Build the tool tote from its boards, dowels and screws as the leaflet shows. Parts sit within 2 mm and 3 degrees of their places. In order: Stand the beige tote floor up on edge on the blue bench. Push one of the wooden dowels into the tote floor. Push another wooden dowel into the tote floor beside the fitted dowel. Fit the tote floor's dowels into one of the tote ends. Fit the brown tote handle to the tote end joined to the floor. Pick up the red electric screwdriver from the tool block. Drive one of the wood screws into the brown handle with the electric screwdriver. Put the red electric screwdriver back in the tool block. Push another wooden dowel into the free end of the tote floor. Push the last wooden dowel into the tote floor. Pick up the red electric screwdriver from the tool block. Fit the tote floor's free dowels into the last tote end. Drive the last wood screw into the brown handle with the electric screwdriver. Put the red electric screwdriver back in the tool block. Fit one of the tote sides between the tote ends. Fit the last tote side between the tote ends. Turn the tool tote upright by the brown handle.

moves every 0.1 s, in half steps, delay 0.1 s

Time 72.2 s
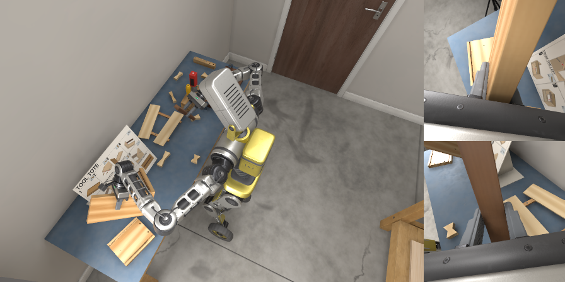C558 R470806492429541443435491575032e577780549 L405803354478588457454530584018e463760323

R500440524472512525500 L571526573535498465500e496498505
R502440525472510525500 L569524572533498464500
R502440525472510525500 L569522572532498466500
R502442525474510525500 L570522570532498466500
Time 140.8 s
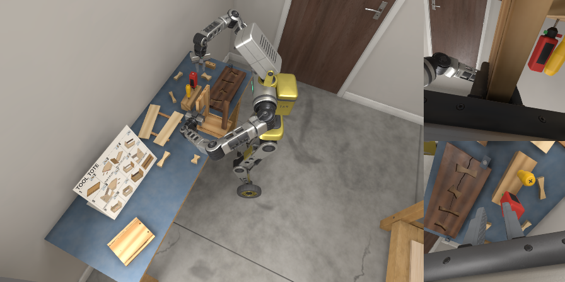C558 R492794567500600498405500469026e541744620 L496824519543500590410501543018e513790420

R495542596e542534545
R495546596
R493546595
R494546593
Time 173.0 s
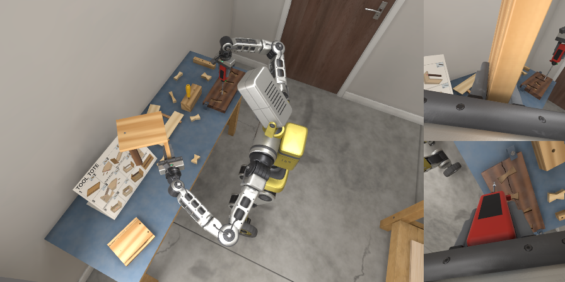C558 R527786547500600500422500563042e596748556 L456771415474500596596499526018e525784316

R502498501
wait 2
L500496500
hold
L500496500500500504500
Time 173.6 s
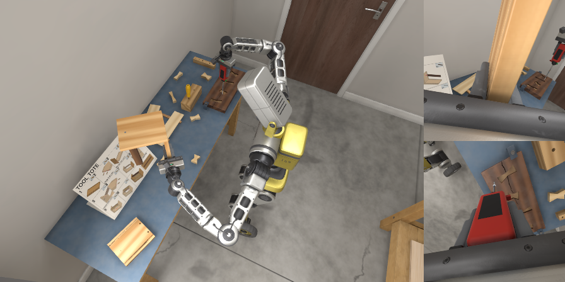C558 R527786548500600500422500563042e597748556 L456771415474500597597500526018e525784316

hold
L502496501501500503500
L503498499
L497506488499498502500
L491514476499494502500
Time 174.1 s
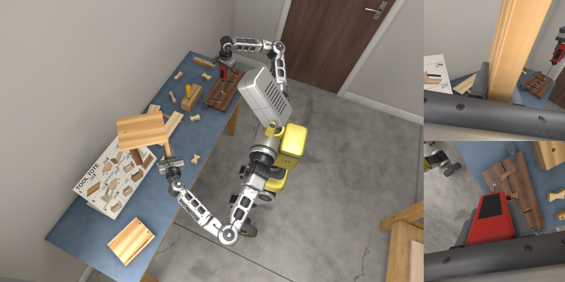C558 R527786548500600500422500563042e597748556 L455772414473501596596500527018e525783316

L489518471497492501500e516472488
L490520469497492501500e520458485
L488520468497492501500e516454489
Re498496499 L491520476497494503500e511496494
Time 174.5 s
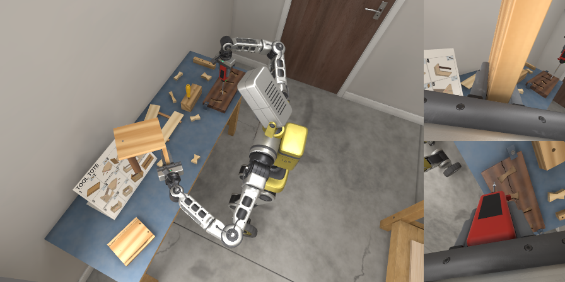C558 R527786548500600500422500563042e597748556 L452777407467502594594499533018e529775313

L492518474497494503500e516554498
L488518467497492501500e517564501
L485514465499490502500e515538500
L490514469499492502500e513524499
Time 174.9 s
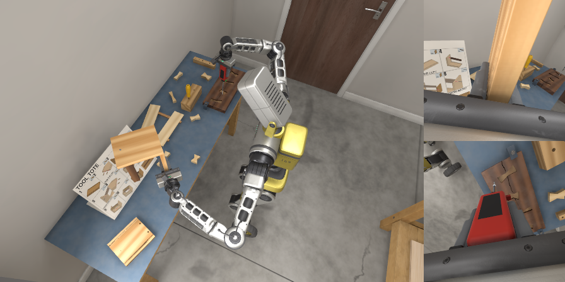C558 R527786548500600500422500563042e597748556 L450782401462505592592499538018e532784313

L488516468498492504500
L481532450497486503500
L471548431494482499500
L468556418493480497500
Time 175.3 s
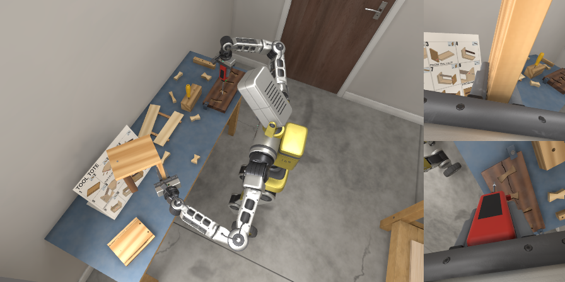C558 R527786548500600500422500563042e597748556 L445791390453509588588499547018e537790312

L466556417494478499500
L467558420493478501500
L468556418494478499500
L468556418492478499500
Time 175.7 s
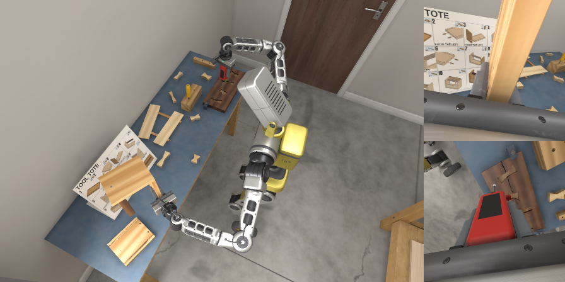C558 R527786548500600500422500563042e597748556 L438804372440515578579499561018e542795312

L468556418492480499500
L468556418491480500500e497506503
L471554422493480501500e497506503
L482534451496486500500e498510504
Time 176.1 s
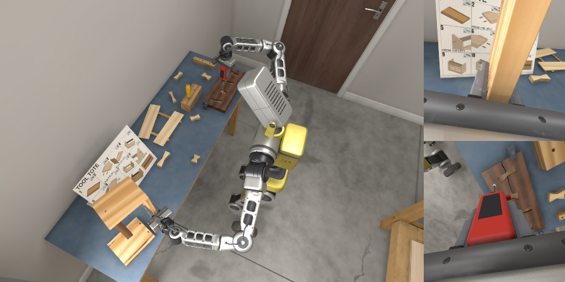C558 R527786548500600500422500563042e597748556 L431818353429521567569501573018e542797313

L494508484e498508504
Le499502502
hold
L502496501498500504500
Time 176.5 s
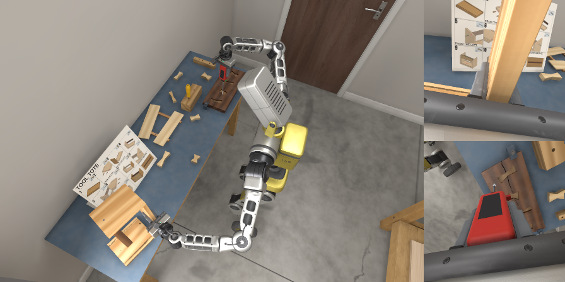C558 R527786548500600500422500563042e597748556 L430819351427522565567500574018e541797313

hold
hold
L488502484501494507500
L473512466504490511500
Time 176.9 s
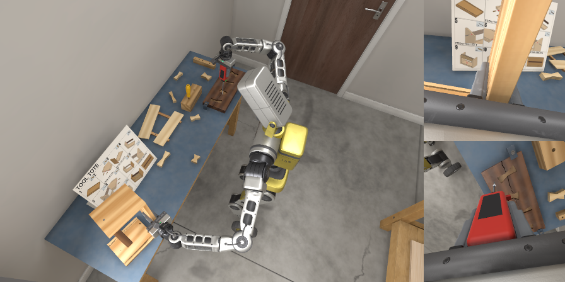C558 R527786548500600500422500563042e597748556 L430820351427523565566501575018e541797313

L468518460506488511500
L470516465507488510500
L482508481504492506500
hold
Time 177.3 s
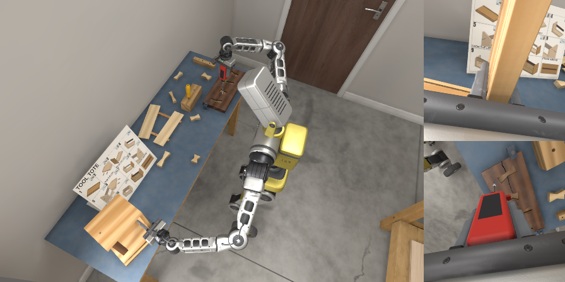C558 R527786548500600500422500563042e597748556 L423824343420515559559500580018e538805318

L501494498
hold
hold
L502496501498500504500
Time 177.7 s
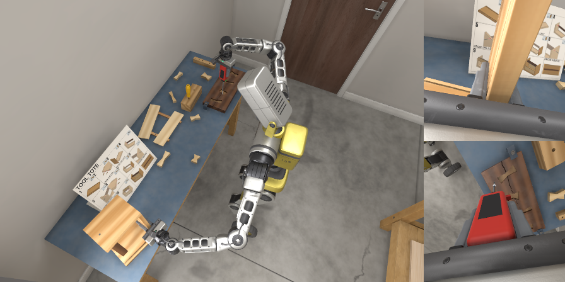C558 R527786548500600500422500563042e597748556 L423824343420516558559500581018e538805318

hold
L498502499501502507500
L496510498505506513500
L497514497507508514500
L496512498508508512500
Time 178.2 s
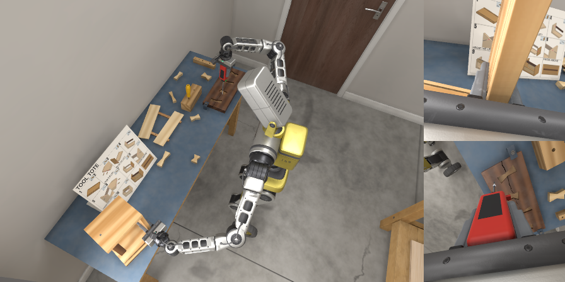C558 R527786548500600500422500563042e597748556 L422827342422509562562501578018e535810322

L496510498508508512500
L498510499508506512500
L500504500503504508500
L499500502
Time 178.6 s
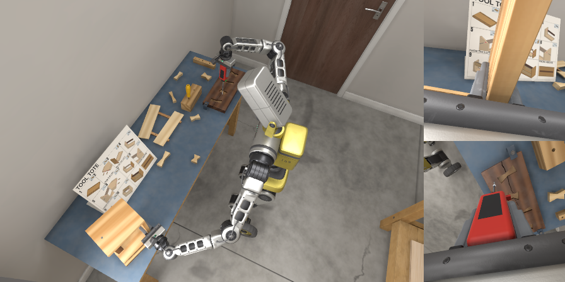C558 R527786548500600500422500563042e597748556 L421829342425500566566501575018e530814327

hold
hold
hold
L503496499500500504500
hold
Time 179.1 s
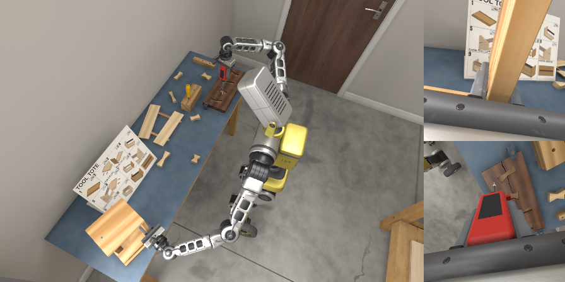C558 R527786548500600500422500563042e597748556 L421830342425501566566501575018e530814327

L502498501501500503500
L502498501
L503502499
L503506499
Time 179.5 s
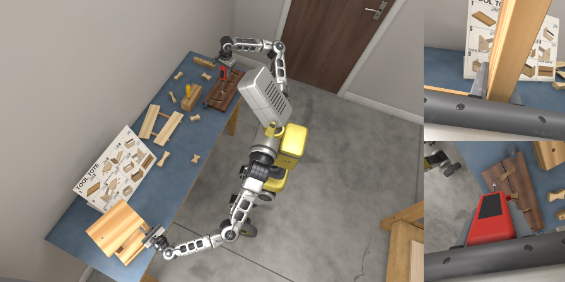C558 R527786548500600500422500563042e597748556 L421830342425500566566500575018e530814328

L502508501
L502506501
L500504500
hold
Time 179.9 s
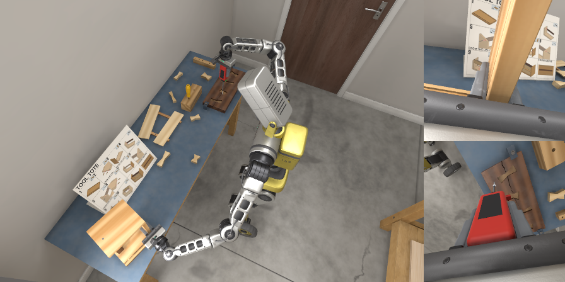C558 R527786548500600500422500563042e597748556 L422832342425499566566500575018e529815328

hold
hold
L500510500497500501500
L500518500496500500500
L500524500495500498500
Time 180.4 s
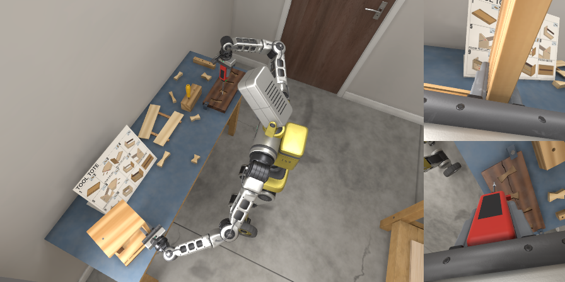C558 R527786548500600500422500563042e597748556 L421832342425500566566500575018e528815329

L500530500493500497500
L501536498491500496500
L501540498492500494500
L501540498
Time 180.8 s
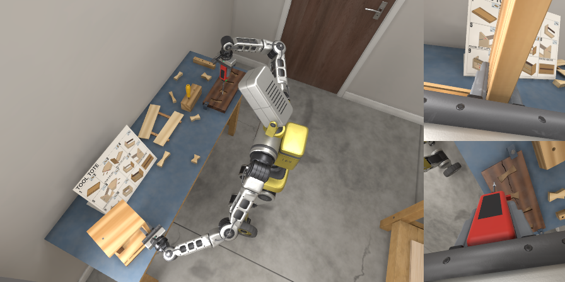C558 R528786548500600500422500563042e597748556 L421833342425500566566500575018e528815329

hold
hold
hold
L501546498490500493500
L501552498
